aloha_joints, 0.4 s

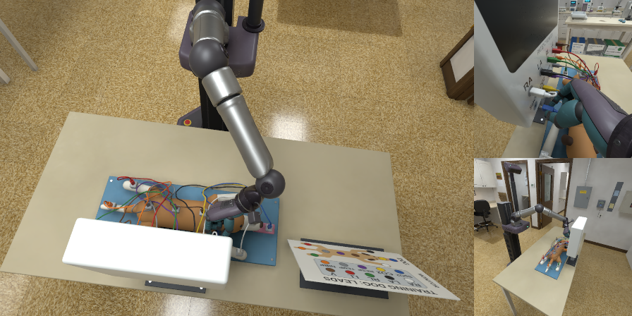R joints -10 67 32 54 97 -77 -19, 758 128 208, 58 -4 -81, -7 -100 0, 2, tips 17 35 124, 16 59 126, 7 45 63, -10 43 56, -22 42 51. Torso joints 757. Base. Camera 920 159 1079, -44 0 -90, -12 99 5
[-0.169, 1.165, 0.555, 0.948, 1.691, -1.352, -0.329, 0.02, 0.017, 0.035, 0.124, 0.016, 0.059, 0.126, 0.007, 0.045, 0.063, -0.010, 0.043, 0.056, -0.022, 0.042, 0.051, 0.757, 0.000, 0.000, 0.000]

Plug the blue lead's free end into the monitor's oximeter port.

[-0.182, 1.199, 0.556, 0.864, 1.692, -1.357, -0.378, 0.00, 0.018, 0.043, 0.122, 0.017, 0.051, 0.123, 0.007, 0.045, 0.064, -0.010, 0.043, 0.056, -0.021, 0.041, 0.051, 0.757, 0.000, 0.000, 0.000]
